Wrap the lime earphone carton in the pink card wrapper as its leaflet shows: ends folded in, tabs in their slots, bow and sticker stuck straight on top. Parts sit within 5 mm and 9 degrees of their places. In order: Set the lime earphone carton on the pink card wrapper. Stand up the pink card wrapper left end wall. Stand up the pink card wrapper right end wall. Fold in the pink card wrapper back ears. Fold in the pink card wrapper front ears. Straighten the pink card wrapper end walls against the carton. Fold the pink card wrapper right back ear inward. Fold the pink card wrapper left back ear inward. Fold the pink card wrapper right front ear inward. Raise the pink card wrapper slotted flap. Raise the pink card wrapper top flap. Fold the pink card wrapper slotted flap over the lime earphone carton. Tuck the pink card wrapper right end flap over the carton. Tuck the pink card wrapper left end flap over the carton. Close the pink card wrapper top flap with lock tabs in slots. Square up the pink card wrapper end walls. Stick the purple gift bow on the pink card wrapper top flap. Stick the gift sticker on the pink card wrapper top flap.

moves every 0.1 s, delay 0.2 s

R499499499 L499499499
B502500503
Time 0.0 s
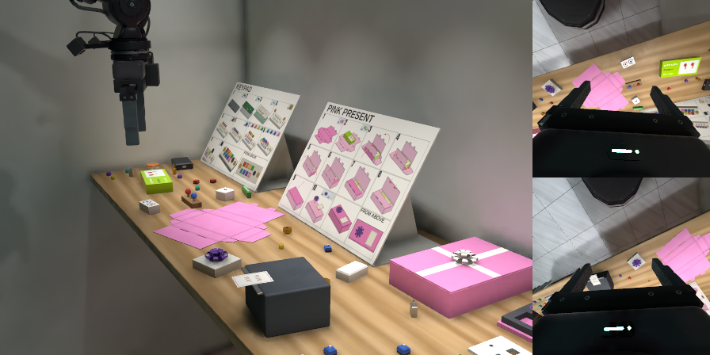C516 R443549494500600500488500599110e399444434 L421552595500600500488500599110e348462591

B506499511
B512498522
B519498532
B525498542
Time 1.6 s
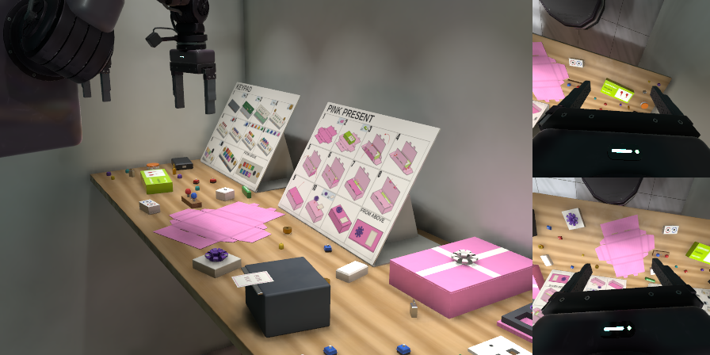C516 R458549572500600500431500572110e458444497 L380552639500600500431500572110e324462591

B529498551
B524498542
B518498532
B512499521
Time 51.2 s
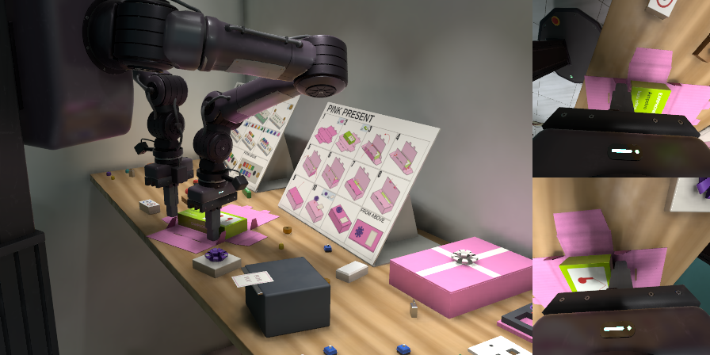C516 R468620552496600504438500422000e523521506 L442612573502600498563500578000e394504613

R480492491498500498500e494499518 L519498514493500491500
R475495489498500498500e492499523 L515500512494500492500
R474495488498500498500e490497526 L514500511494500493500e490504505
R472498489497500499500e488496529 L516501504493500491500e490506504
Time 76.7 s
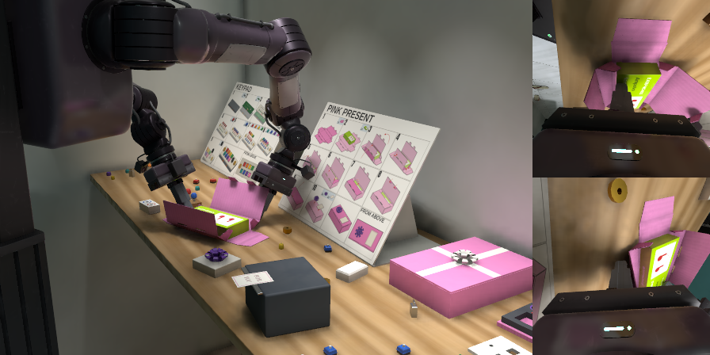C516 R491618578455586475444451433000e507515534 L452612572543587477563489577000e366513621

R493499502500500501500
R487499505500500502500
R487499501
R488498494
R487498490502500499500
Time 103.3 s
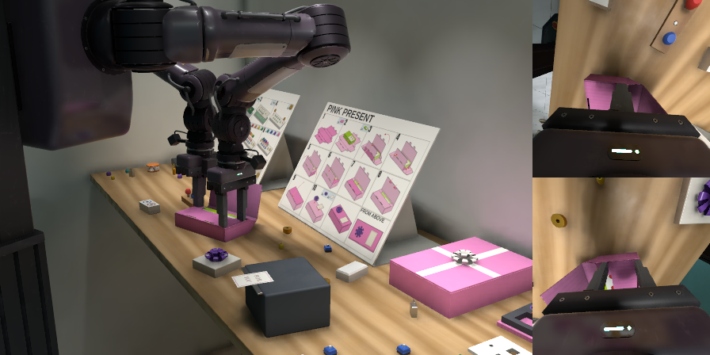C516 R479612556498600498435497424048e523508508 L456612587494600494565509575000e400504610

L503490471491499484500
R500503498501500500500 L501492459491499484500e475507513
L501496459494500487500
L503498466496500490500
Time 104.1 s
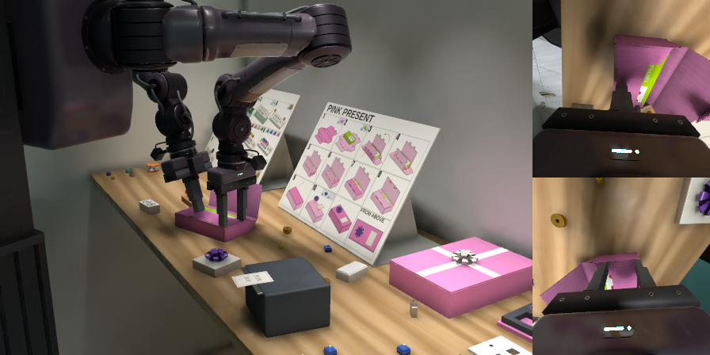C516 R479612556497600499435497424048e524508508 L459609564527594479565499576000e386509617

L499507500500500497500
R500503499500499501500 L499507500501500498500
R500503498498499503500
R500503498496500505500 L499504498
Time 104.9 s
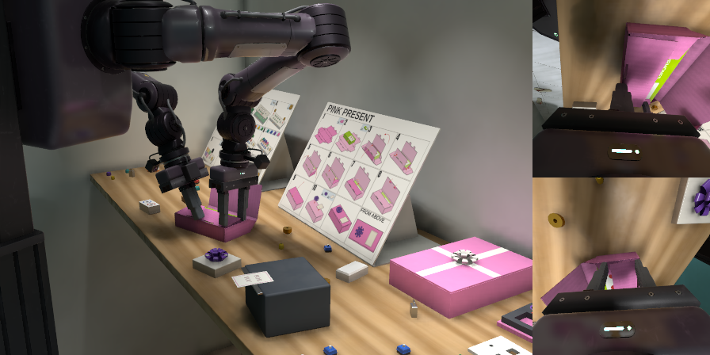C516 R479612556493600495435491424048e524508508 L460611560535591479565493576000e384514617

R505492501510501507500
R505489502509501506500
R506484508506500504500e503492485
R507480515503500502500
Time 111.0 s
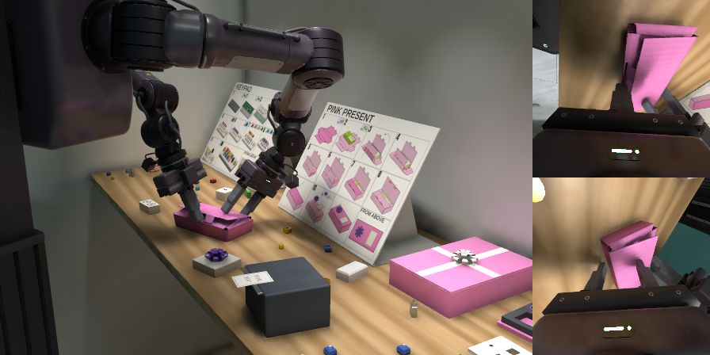C516 R478612569439579490445449434054e522518510 L459611559536593494563481575000e392512614

L499504498505500495500
L500503499507500494500
L501503499507500494500e508502495
L502503500506500494500
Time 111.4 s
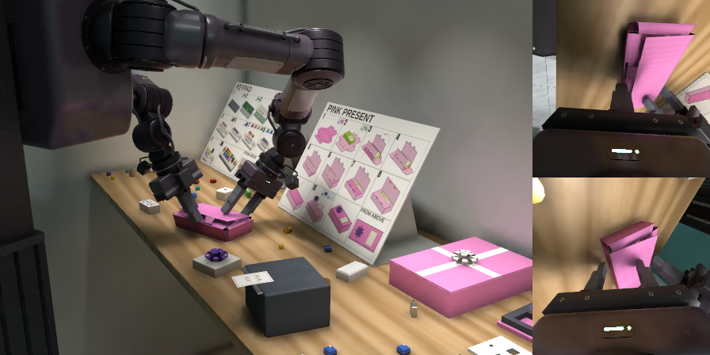C516 R478613568439579490445449434054e522518510 L459612558542591502561470573000e393513614

L502503501506500494500
L502503502507500494500
R499501500 L502503502506500495500
L502503502505500495500
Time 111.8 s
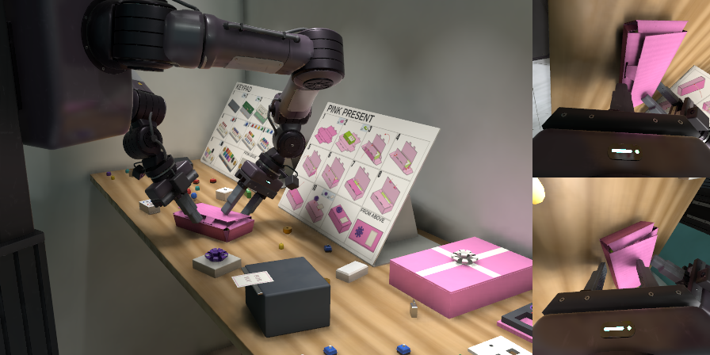C516 R478613568439579490445449434054e522518510 L459612558550586511558457570000e396514612

L502503502504500497500
L501504501502500499500
hold
L500504500500500500500
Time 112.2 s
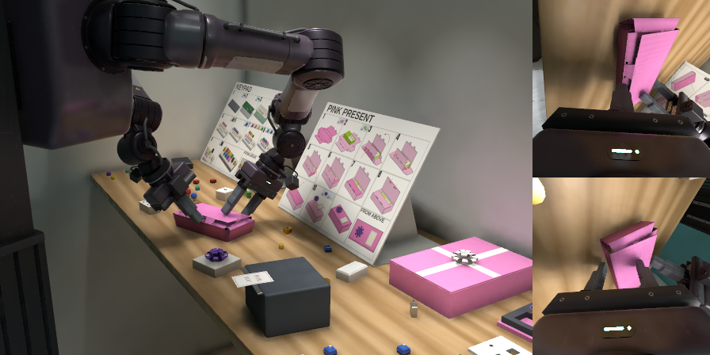C516 R478613568439579490445449434054e522519510 L460611559555582518555449566000e398516611

hold
hold
R498499498504500497500 L501504501502500499500
R497498497507500494500 L502504501504501497500
R497497496508500493500 L502504501505501496500
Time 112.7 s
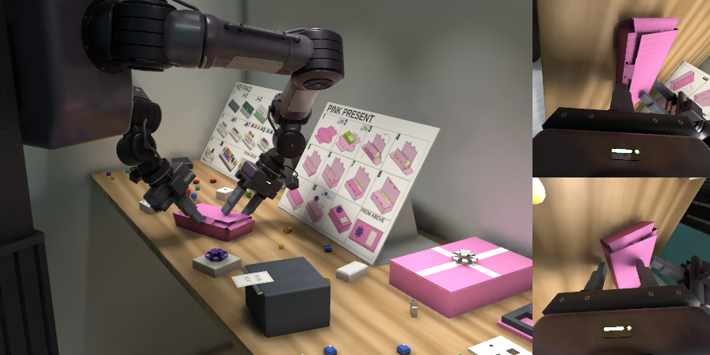C516 R478613568439579490445449434054e522519510 L460612559555581518554448566000e398516611

R497497497507500493500 L502504502505500496500
R498499498504500496500 L502504502504500496500
R499500498 L502504501504500496500
L501504501
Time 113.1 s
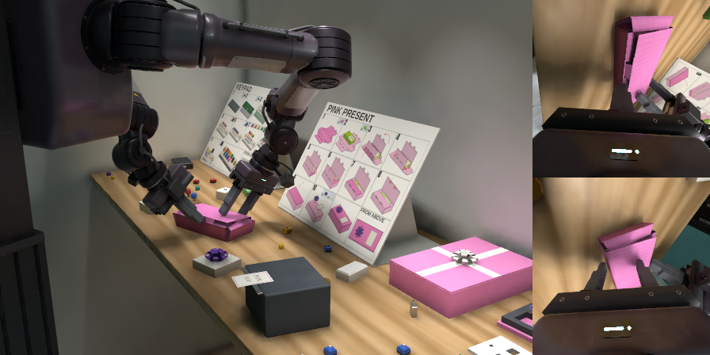C516 R477612567446584499441462429054e525517502 L460612559560576524552440562000e400517609

R499500499 L501504501501500500500
hold
hold
hold
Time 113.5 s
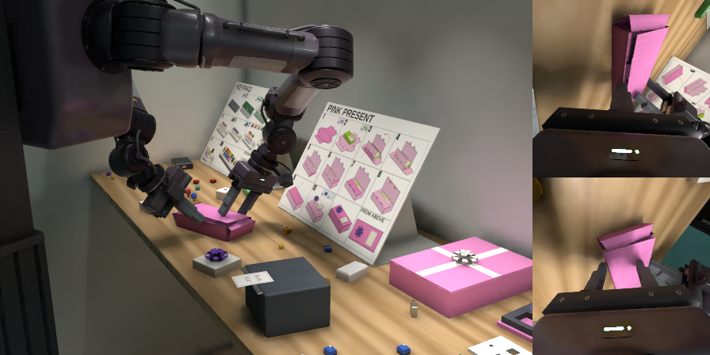C516 R477612567447585500440463429054e525517501 L461612560563573527549436559000e401518608

R499500499502500498500 L500503500501500499500
R498501498503499497500 L500502499503499497500
R498502498504499497500 L499500498
R499502499504500496500 L497498497499500501500
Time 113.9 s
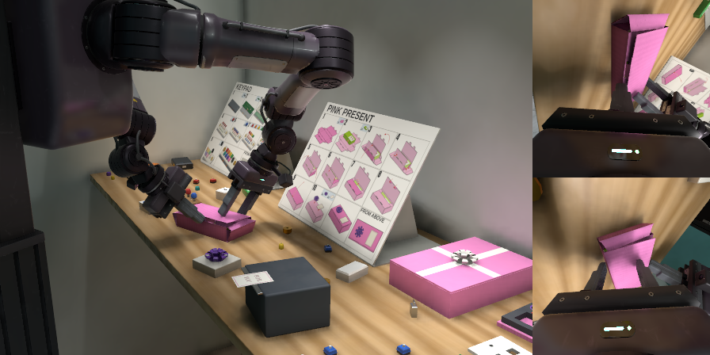C516 R477612567448585501440465428054e525517500 L461612560564572528548434558000e402518608

R499503499506500494500 L496496495496500503500e494500504
R499504499508500492500 L495495494495500504500
R498502499506500494500 L495496496497500503500
R498503499503500497500 L497498498
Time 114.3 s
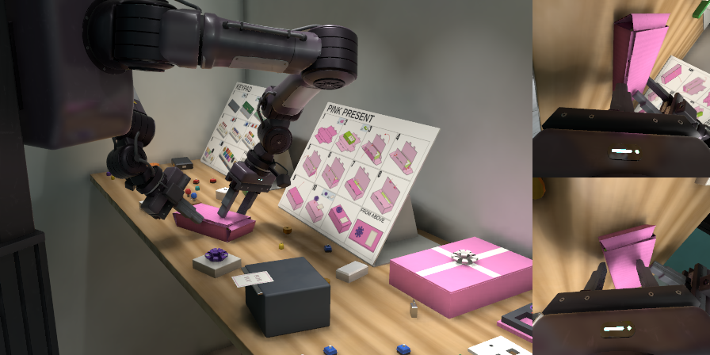C516 R477612567453588507439473426054e526517497 L460611558563572528548435559000e400520608

R498504499 L499500500499500501500
hold
L499499500
hold
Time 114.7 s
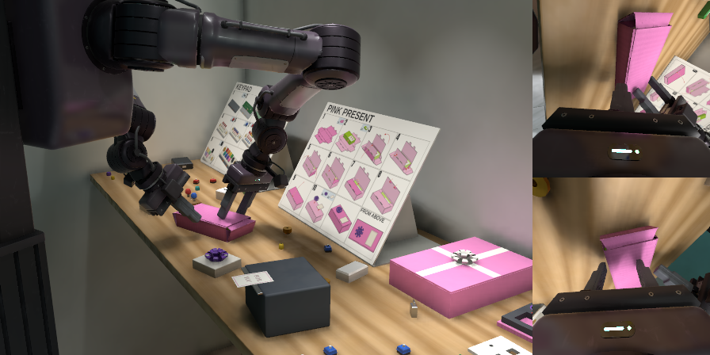C516 R477612567457589513438481424054e526516494 L459610557561575526550439561000e398522609

R499503499 L498499501
R502495500498500501500 L492498506497500503500
R508487498496500502476 L485496513493501506500
R515485489499500496500 L477493523490500510500e470466523
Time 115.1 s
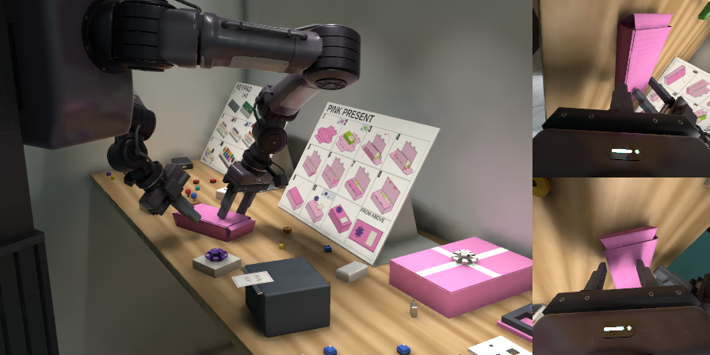C516 R477612566457589512438480424054e526517494 L459610558560576525551440562000e398521609

R519491475501499489460 L471492531489499513500e458466523
R520497468502499486460 L473495537489499514500e452470518
R518502468503499486460 L478501542489499515500e456477514
R514510473502499487460 L484509544489499515500e467487508
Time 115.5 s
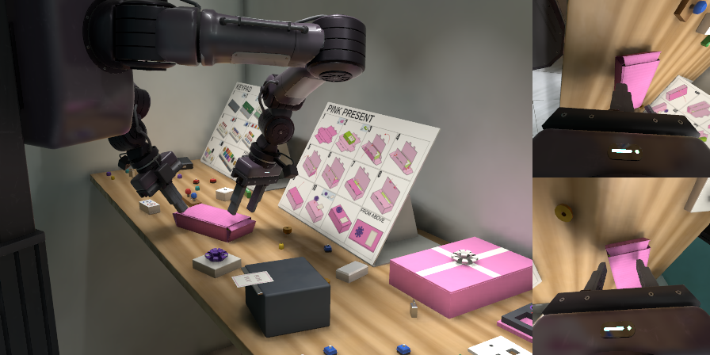C516 R485607560465593511437485424050e528513488 L448608569547587512558459570000e385510617

R510515480500499490472 L489514542489498515500e484492503
R504515489499500494500 L496515527491499513500e500501500
R500511499500500496500 L502511511493500510500e512505498
R498511501500500497500 L503511502494500509500e519506496
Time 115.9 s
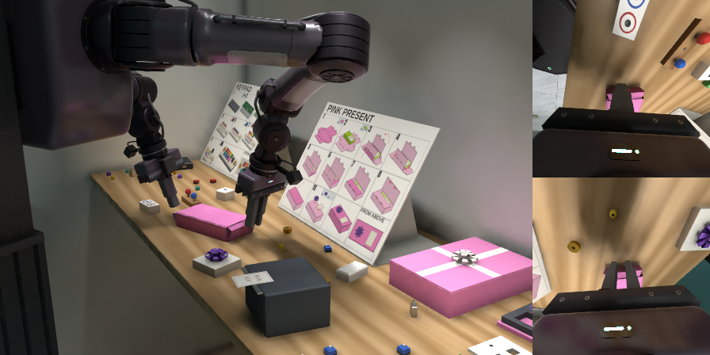C516 R491612549481597513436498423014e528512478 L442612587527596497563485576000e370502621

R496509501499500497500e501503513 L505509501495500508500e519505496
R493504505 L507504497497500505500e517503496
R490499509 L508500492
R489497508 L508497491
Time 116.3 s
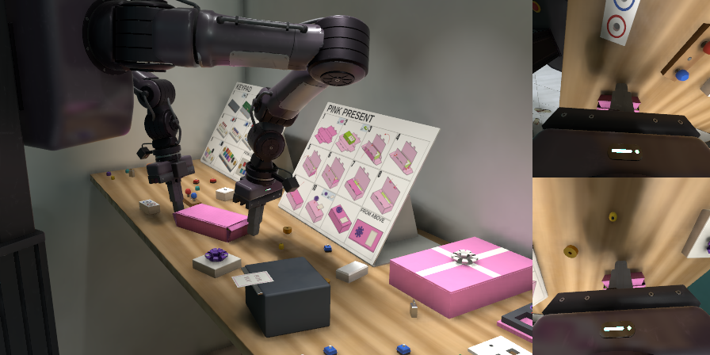C516 R490616550485598512436500423000e528513481 L444616588515598488564500577000e376504620

R489496507 L507496491
R491496506 L507496493
R492496506 L506497494
R499494500 L499494500
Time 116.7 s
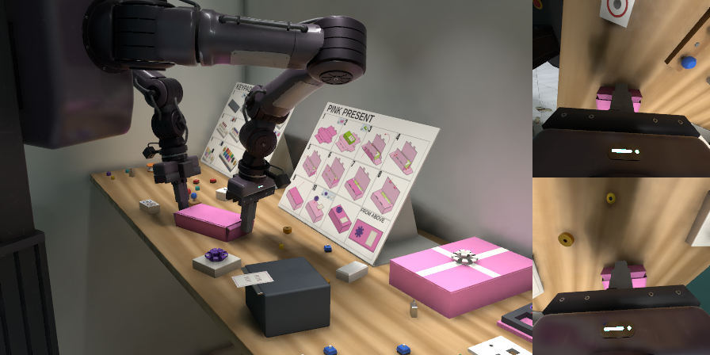C516 R486615554486598512436500423000e528513487 L448615585514598488564500577000e382505618

R505492494 L492492505
R506494493 L491495506
R503497497 L495498503
hold
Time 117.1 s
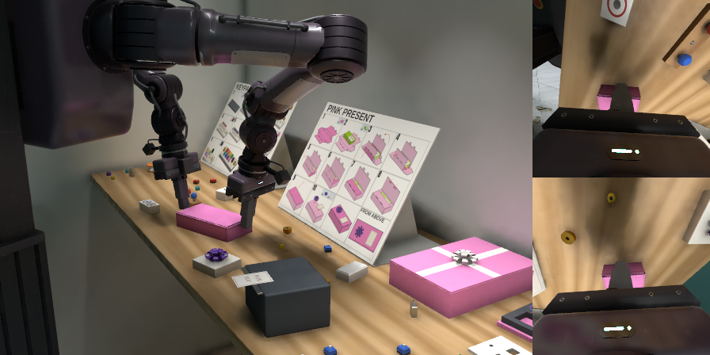C516 R487613553485598512436500423000e528513485 L447613586514598488564500577000e380504619

hold
hold
hold
hold
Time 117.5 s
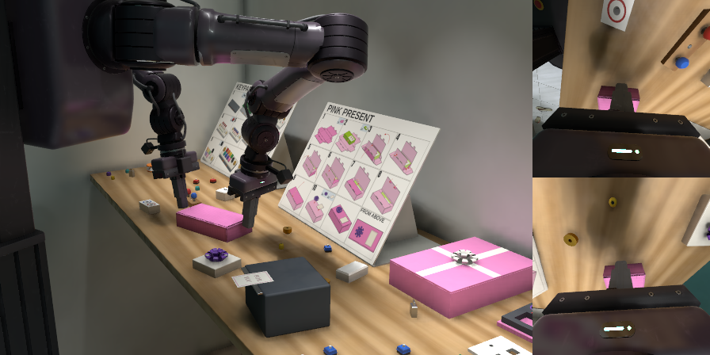C516 R488613553485598512436500423000e528512484 L446613587514598488564500577000e379503619

hold
R499489500500500499500 L498489500501499501500
R499477502500500497510 L497478503501498502510
R497469510502499494506 L495470511502495503509e496479499
R495467520504498491509 L493469521503491504522
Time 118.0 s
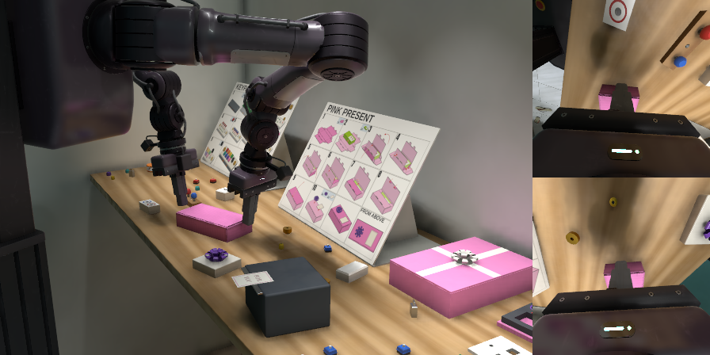C516 R488608553487598512436501423000e528511484 L446608587513599489563501578000e378501619

R494472534509496487500e499487530 L491476534503485504500
R492479546513495484504 L489486545502480504538
R491484553515495483500 L488491552501478505500
R491485555517495483518 L488492554501477505535e489496502
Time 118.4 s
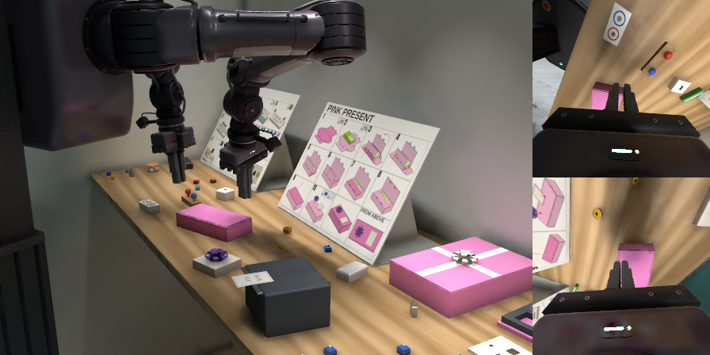C516 R485596567504597526442523422002e527506495 L442598601508600495544501590019e372494619

R490485555517494483500 L488493553502476504500e493496501
R490485553517494483504 L488493551502477504516
R491487544515495486500 L489494543502480504500
R493489533511496489500 L492495533502485503500
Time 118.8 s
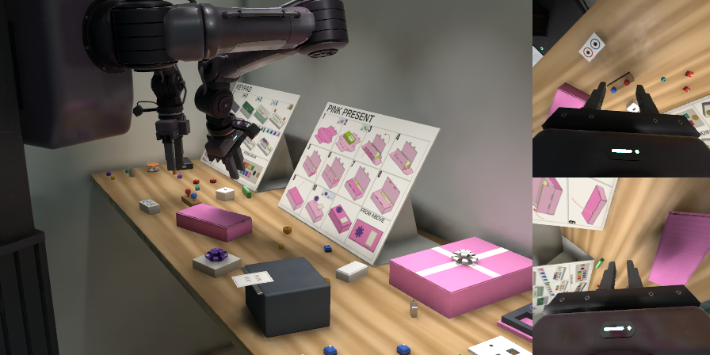C516 R480591589521585548456552426024e523505510 L437595622504600498514502599061e368492620

R497494517506498493500 L496497517501492502500
R499498504
R500499499501500500500
R500499498
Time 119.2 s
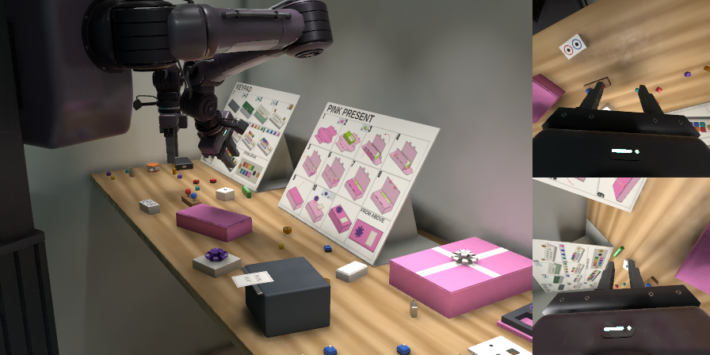C516 R478587601529575560468567433024e517505521 L433594634500600499495501600064e367493620

hold
hold
hold
hold
hold
